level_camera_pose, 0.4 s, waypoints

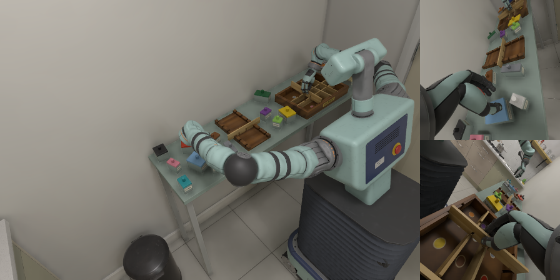R 403 907 1282, 0 100 -5, -79 -3 -61, 0, tips 13 33 104, 20 46 105, 5 45 105. L -119 834 843, 0 100 0, -19 0 -98, 26, tips 12 -20 105, 20 -59 105, 5 -58 106. Base. Camera 978, -9 68 73, 99 13 0
R601727570500600495421497439000t500500500i500500500m500500500 L470709461500600500481500402026t500500500i500500500m500500500 B500500500

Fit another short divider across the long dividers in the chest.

R601728570502600493421497439000t504532481i496483491m499485492 L470708461500600500481500402025i500499500
